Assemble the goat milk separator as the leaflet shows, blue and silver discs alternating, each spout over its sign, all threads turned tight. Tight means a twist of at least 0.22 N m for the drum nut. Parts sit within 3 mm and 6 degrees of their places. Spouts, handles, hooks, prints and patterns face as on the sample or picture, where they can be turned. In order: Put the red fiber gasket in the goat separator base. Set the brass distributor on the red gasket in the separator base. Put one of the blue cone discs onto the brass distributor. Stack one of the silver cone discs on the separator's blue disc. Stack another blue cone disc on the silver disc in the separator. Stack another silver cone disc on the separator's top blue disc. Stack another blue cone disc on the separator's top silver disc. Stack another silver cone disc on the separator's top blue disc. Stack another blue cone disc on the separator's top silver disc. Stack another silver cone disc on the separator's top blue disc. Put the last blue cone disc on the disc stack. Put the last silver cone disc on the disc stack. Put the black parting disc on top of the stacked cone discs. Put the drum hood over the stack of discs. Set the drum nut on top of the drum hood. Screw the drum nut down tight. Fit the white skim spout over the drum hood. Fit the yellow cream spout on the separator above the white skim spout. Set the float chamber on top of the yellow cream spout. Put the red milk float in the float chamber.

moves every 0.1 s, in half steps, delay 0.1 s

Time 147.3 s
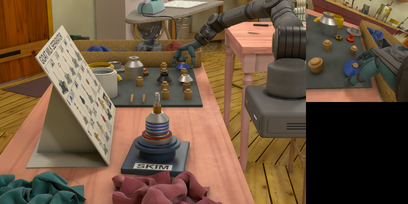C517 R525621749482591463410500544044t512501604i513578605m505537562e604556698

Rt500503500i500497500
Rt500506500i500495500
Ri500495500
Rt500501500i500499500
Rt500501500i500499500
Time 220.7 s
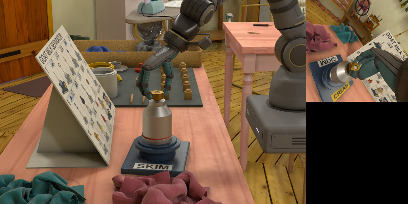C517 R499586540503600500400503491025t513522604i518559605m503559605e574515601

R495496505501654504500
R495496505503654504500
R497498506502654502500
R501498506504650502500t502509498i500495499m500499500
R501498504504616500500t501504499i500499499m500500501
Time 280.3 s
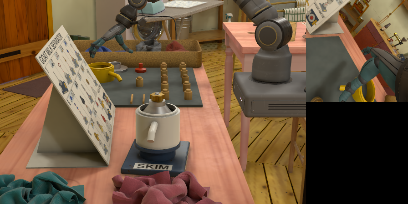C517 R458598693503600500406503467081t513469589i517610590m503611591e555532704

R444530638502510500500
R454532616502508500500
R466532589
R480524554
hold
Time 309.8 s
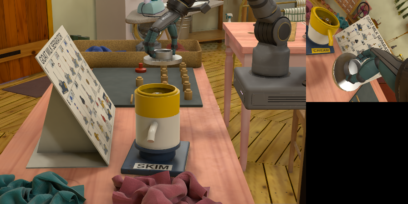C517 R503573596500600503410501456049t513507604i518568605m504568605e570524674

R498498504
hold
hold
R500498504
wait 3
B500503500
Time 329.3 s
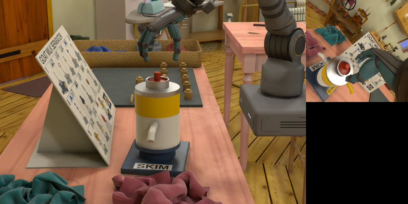C517 R502562543499600503400499490057t513505605i518574606m504574606e572522613

R579470582
R568480571
R551486557
R532492536
hold
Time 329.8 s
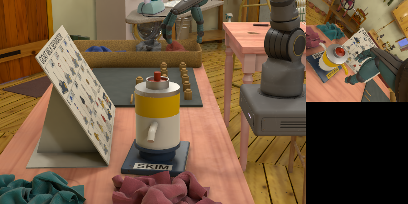C517 R517556558498600503400498490060t513503605i518575606m504576605e587512628

hold
hold
hold
hold
hold
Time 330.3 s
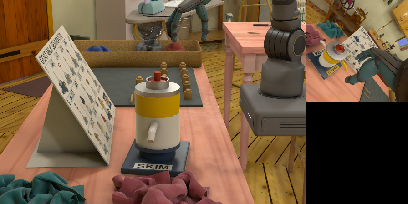C517 R518556559499600503400499490060t513503605i518575606m504576605e588512629

hold
hold
hold
hold
hold
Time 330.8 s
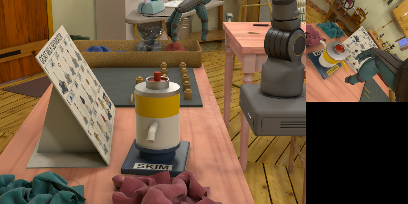C517 R518556559499600503400499490060t513503605i518575606m504576605e588512629

done
